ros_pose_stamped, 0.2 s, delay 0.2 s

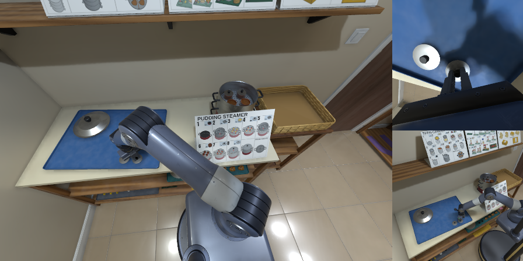R 412 458 807, 0 0 -100, 61 -79 0, 15. Base. Head -6 54. Camera 13 148 1592, 58 -6 -81, -10 -99 0
pose: {position: {x: 0.4120, y: 0.4583, z: 0.8073}, orientation: {x: 0.946, y: 0.324, z: -0.001, w: 0.001}}
gripper: {position: 0.0150}
base: {forward: 0.0000, left: 0.0000, turn_left: 0.000}
head: {pan: -0.101, tilt: 0.949}

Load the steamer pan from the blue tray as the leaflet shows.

pose: {position: {x: 0.4115, y: 0.4583, z: 0.8183}, orientation: {x: 0.946, y: 0.324, z: 0.000, w: 0.000}}
gripper: {position: 0.0002}
base: {forward: 0.0001, left: 0.0000, turn_left: 0.000}
head: {pan: -0.100, tilt: 0.949}
